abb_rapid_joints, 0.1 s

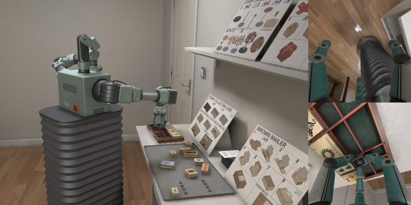R joints 81 17 -93 77 -131 100 120, 569 -77 860, 4 -3 -100, 0 100 -3, 31, tips 0 -23 147, 20 12 146, -21 12 147. L joints 111 72 -78 133 -115 138 -28, 303 331 1114, 0 -1 -100, 76 -65 0, 142, tips 0 82 147, 71 -41 147, -71 -41 147. Torso joints 371. Base. Camera -796 -1339 1507, 69 68 -25, 70 -71 2
T_ROB_R: MoveAbsJ [80.8,17.3,-92.6,77.0,-131.0,99.8,119.8], vmax, fine, tool0;
T_ROB_R: g_MoveTo 31.4;
T_ROB_R: Set_thumb [0.0,-23.4,147.1];
T_ROB_R: Set_index [20.3,11.9,146.2];
T_ROB_R: Set_middle [-20.8,12.4,147.2];
T_ROB_L: MoveAbsJ [111.0,72.5,-77.8,132.9,-115.3,138.4,-27.5], vmax, fine, tool0;
T_ROB_L: g_MoveTo 142.1;
T_ROB_L: Set_thumb [0.0,82.0,146.6];
T_ROB_L: Set_index [71.1,-41.0,146.5];
T_ROB_L: Set_middle [-71.1,-41.0,146.5];
Set_torso [371.2];
Set_base [0.0,0.0,0.0];

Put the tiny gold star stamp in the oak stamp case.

T_ROB_R: MoveAbsJ [81.2,17.4,-92.6,77.0,-130.8,100.1,119.6], vmax, fine, tool0;
T_ROB_R: g_MoveTo 41.3;
T_ROB_R: Set_thumb [0.0,-29.0,147.1];
T_ROB_R: Set_index [23.6,14.1,146.2];
T_ROB_R: Set_middle [-25.3,14.5,146.7];
Set_base [0.0,-0.1,0.0];
